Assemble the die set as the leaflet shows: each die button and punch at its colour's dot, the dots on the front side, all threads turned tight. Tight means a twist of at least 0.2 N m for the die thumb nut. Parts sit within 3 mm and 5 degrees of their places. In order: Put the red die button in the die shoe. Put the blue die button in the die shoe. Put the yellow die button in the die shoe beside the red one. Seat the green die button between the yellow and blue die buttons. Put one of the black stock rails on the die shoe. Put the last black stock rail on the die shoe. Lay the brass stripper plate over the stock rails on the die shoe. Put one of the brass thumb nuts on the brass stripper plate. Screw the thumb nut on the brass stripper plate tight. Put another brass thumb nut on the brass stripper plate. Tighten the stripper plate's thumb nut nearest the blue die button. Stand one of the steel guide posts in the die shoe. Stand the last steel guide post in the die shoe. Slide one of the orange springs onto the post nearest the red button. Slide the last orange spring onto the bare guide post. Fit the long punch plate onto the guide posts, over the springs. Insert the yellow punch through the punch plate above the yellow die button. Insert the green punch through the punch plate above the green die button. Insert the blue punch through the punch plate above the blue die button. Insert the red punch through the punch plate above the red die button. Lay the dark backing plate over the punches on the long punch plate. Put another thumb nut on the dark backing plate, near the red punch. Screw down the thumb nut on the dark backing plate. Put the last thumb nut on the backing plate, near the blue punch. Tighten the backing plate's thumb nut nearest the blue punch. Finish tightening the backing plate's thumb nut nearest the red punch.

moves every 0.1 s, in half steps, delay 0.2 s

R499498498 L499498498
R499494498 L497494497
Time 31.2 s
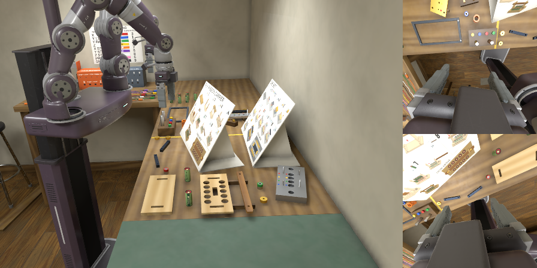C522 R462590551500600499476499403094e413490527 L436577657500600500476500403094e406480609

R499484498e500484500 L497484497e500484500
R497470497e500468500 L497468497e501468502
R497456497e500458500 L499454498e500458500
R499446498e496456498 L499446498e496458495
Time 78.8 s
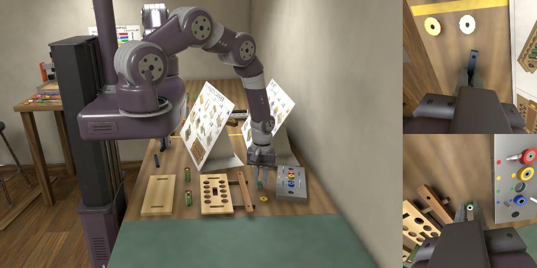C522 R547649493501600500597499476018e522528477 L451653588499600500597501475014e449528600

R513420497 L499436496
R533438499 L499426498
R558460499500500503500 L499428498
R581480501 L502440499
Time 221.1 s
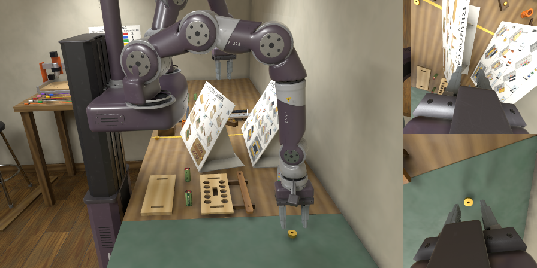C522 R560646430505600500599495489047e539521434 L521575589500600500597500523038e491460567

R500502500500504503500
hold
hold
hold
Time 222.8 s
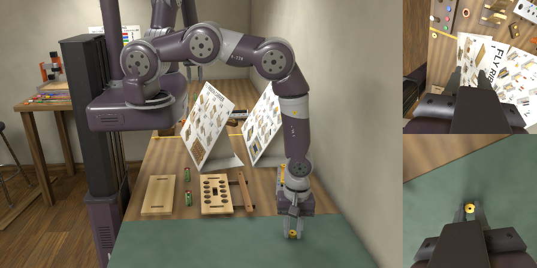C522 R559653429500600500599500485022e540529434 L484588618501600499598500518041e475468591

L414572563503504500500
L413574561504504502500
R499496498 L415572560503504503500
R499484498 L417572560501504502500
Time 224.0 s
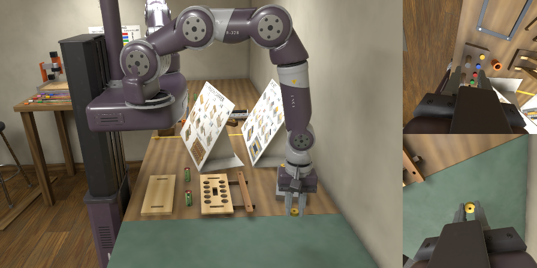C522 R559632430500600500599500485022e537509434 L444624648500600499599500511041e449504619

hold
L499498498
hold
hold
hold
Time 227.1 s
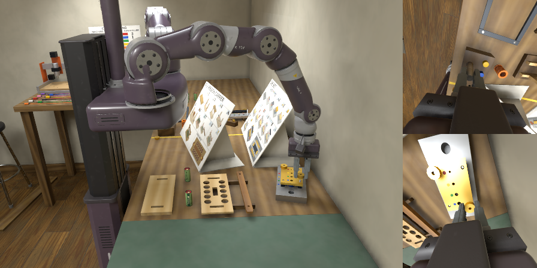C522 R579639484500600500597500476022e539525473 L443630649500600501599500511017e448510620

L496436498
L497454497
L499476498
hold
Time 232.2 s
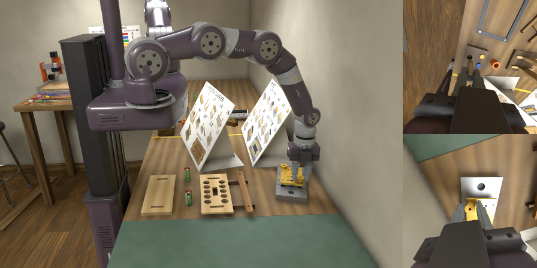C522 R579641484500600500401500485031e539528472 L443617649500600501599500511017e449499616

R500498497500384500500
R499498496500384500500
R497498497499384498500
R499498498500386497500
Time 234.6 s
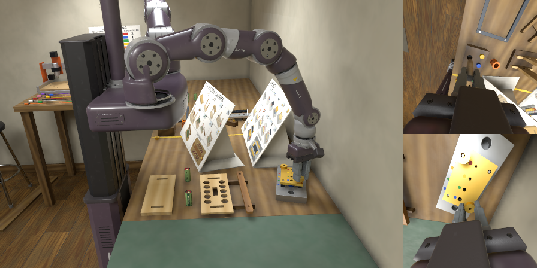C522 R579641484501600500598499519023e540528473 L443617649500600501599500511017e449499616

R497498497501616502500
R497498497501616502500
R497498497500616503500
R497498497500614503500
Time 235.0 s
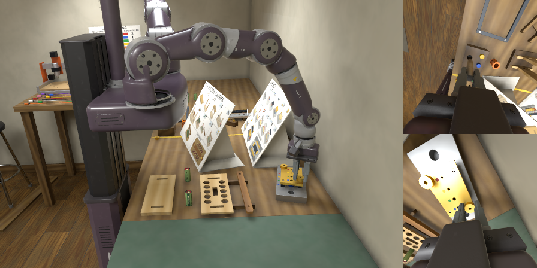C522 R579641484500600501578500438023e539528472 L443617649500600501599500511017e449499616

R497498497500614500500
R497498497500618500500
R497498497501618502500
R497498497501616502500
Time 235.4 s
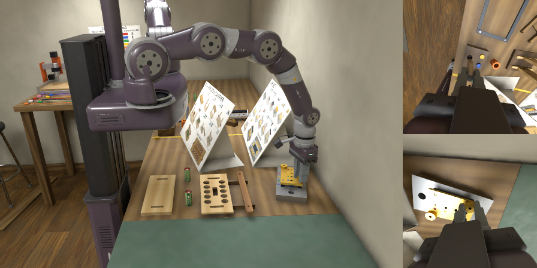C522 R579641484500600500505500400023e539528473 L443617649500600501599500511017e449499616

R499498496500614500500
R499498496500616500500
R499498496501616502500
R499498496501614502500
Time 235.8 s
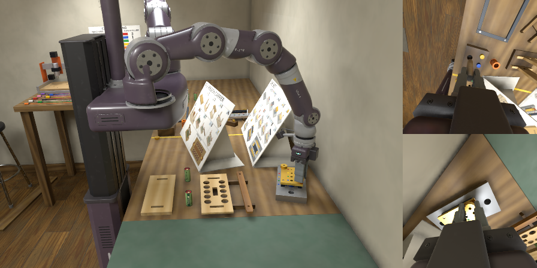C522 R579641484500600500435500424023e539528473 L443617649500600500599500511017e449499616

R499498496500616500500
R497498497500616500500
R497498497500608500508
R497498497500568500500
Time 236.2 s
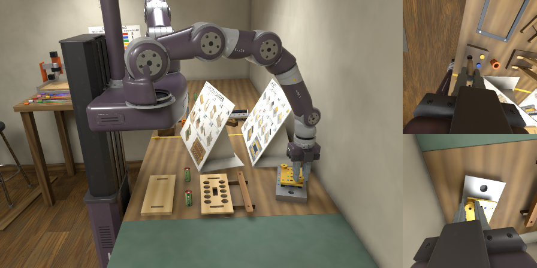C522 R579641484500600501401500510023e539528472 L443617649500600501599500511017e449499616

R499498498500526500500
R499498498
R499498498500492500500
R499498498500452500500
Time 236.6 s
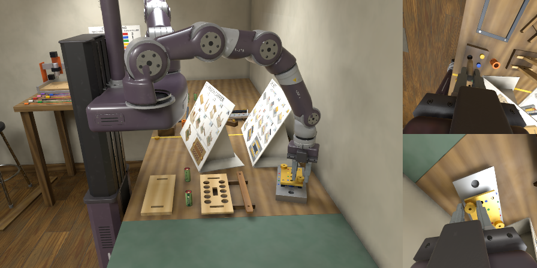C522 R579641484500600501408500540031e539528472 L443617649500600501599500511017e449499616

R499500498499408498500
R497500497500388497500
R500498497502384499500
R500496497500384500500
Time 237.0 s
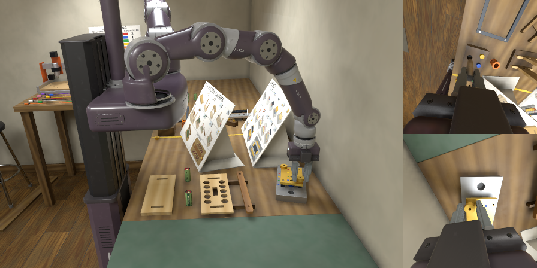C522 R579642484500600500401500485031e539528472 L443617649500600501599500511017e449499616

R499498498500386500500
R499498498500384500500
R497500497499384498500
R497500497499384498500
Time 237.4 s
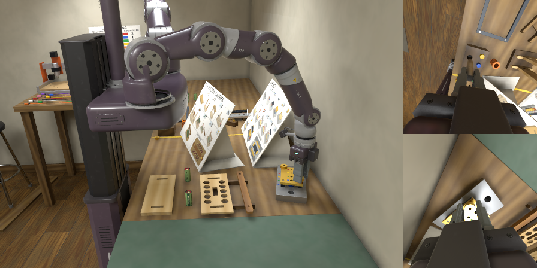C522 R580641484500600500447500415031e539528472 L443617649500600501599500511017e449499616

R496498498500384500500
R499498498500386500500
R499498498500384500500
R497500497500386500500
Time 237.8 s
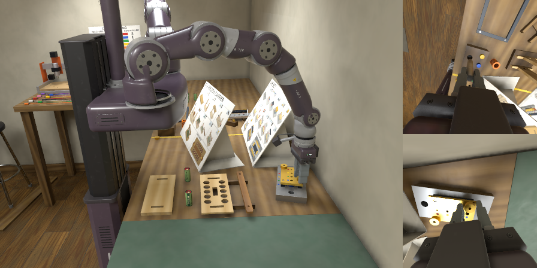C522 R579641484500600500530500405031e539528472 L443617649500600501599500511017e449499616

R497498497502386499500
R499498498502384499500
R499498498499384498500
R499498498499384498500
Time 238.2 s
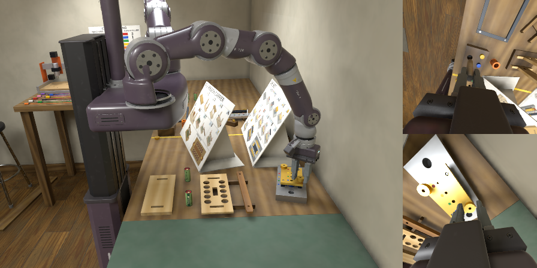C522 R579641484500600501591501459031e539528472 L443617649500600501599500511017e449499616

R499498498500386497500e505494503 Le500500500
R499498498502386499500
R497500497500392500500
R499500496499432498500
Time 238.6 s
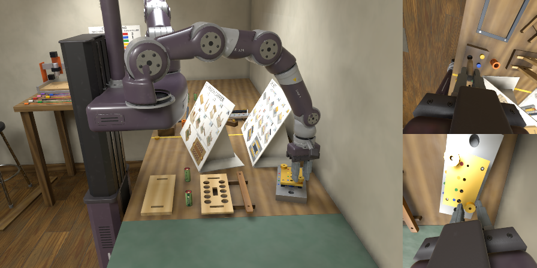C522 R579641484500600501590500543031e540528472 L443617649500600501599500511017e449499616

R499498498
R499498498500496500500
hold
hold
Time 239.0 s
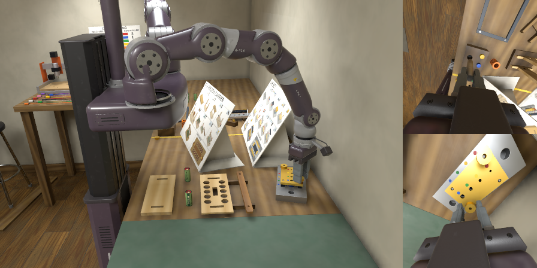C522 R579641484500600500573500568031e539528473 L443617649500600501599500511017e449499616

R499498498500548500490
R499498498500596500500
R497498497500616500500
R497498497500616500500
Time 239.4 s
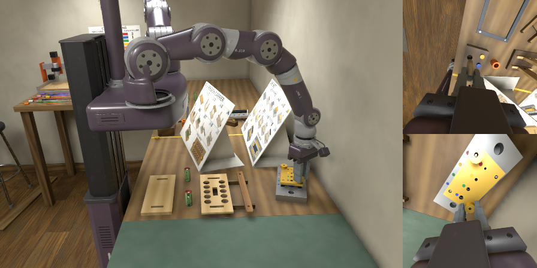C522 R579642484500600500592500540023e539528473 L443617649500600501599500511017e449499616

R497498497501614502500
R497498497501616502500
R499498498500616500500
R499498498500616500500
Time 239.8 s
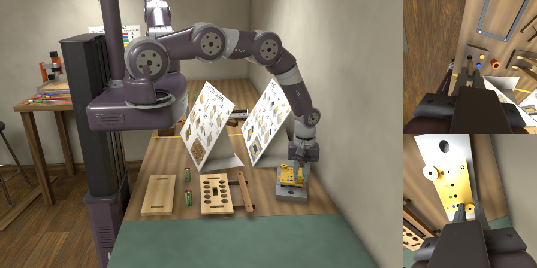C522 R579642484500600500590500456023e539528472 L443617649500600501599500511017e449499616

R499498498501616502500
R499498498501616502500
R499498498500616500500
R500498497500616500500
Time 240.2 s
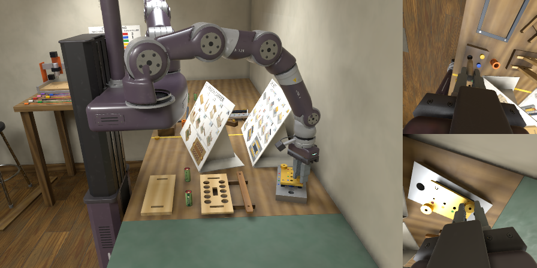C522 R579642484500600500526500403023e539528472 L443617649500600501599500511017e449499616

R499498496501616502500
R499498496501616502500
R499498496500616500500
R499498496500616500500
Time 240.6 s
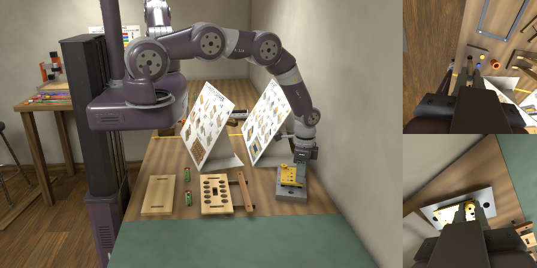C522 R579642484499600500453500412023e539529472 L443617649500600500599500511017e449499616

R499498496500616500500
R499498496500614500500
R497498497500616500497
R497498497500608500508
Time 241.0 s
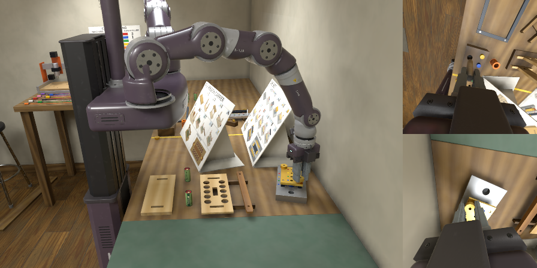C522 R579642484500600500401500489023e539529472 L443617649500600501599500511017e449499616

R497498497500568500500
R497498497500524500500
R499498498500504500500
R499498498500492500500
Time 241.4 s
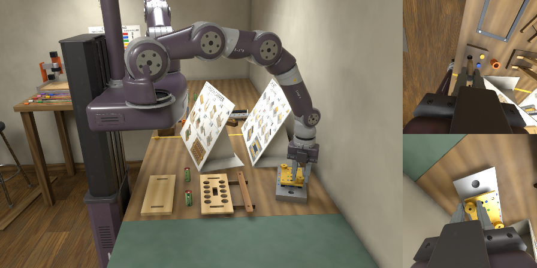C522 R579642484500600500408500540031e539528472 L443617649500600501599500511017e449499616

R499498498500452500500
R499498498500408500500
R499498498500388497500
R497498497500384497500
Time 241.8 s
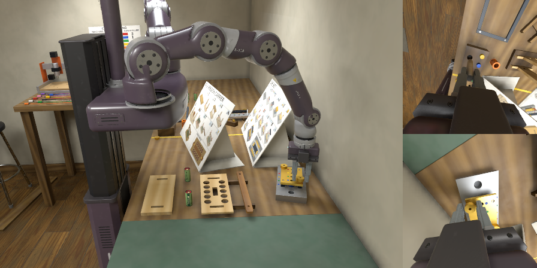C522 R579642484500600500400500506031e539529472 L443617649500600501599500511017e449499616

R497498497500386500500
R499500498500386500500
R499500498500386500500
R497500497500384500500
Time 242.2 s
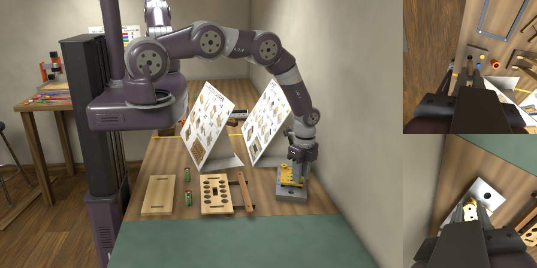C522 R579641484500600500422500437031e539528472 L443617649500600501599500511017e449499616

R497498497500384500500
R499498498499384498500
R499498498500384497500
R499498498502384499500
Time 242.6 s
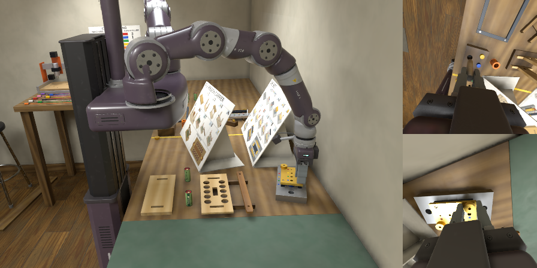C522 R579642484500600500508500400031e539529472 L443617649500600501599500511017e449499616

R499498498500386500500e507496502 Le500502500
R499498498499386498500
R497498497499384498500
R497498497500384500500
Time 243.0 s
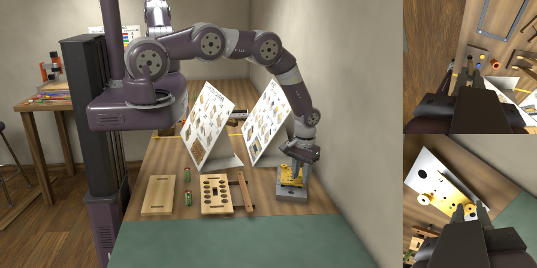C522 R579642484500600500581500441031e540528473 L443617649500600501599500511017e449499616

R499498498500384500500
R499500498500384497500
R499498498500384497500
R500498497500394500500
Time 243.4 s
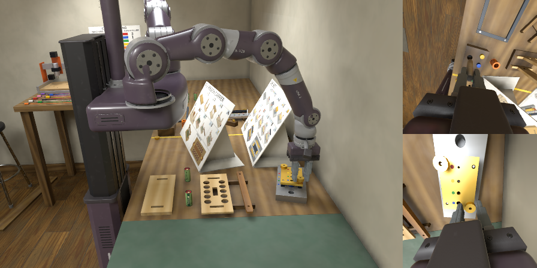C522 R579642484500600500599500513031e540528472 L443617649500600501599500511017e449499616

R499498496500434500500
R497498497500476500500
R499498498
hold
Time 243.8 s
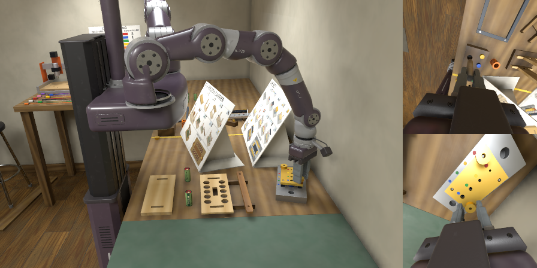C522 R579642484500600500573500568031e540528472 L443617649500600501599500511017e449499616

R499498498502508499489
R499498498500548500500
R499500498500590500500
R497500497500612500500
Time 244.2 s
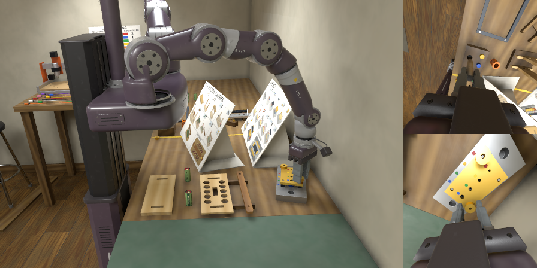C522 R579642484500600500582500557024e540528472 L443617649500600501599500511017e449499616

R497498497500616500500
R497498497501618502500
R499498498501616502500
R499498498501616502500
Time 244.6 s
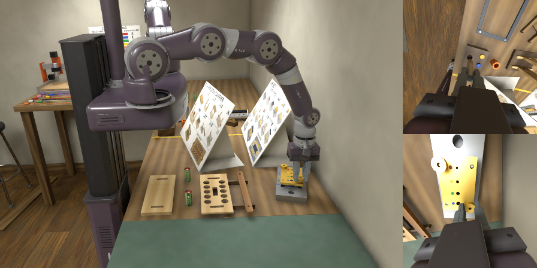C522 R579642484500600500597500476023e539528472 L443617649500600501599500511017e449499616

R499498498500616500500
R499498498500616500500
R499498498501616502500
R499498498501614502500
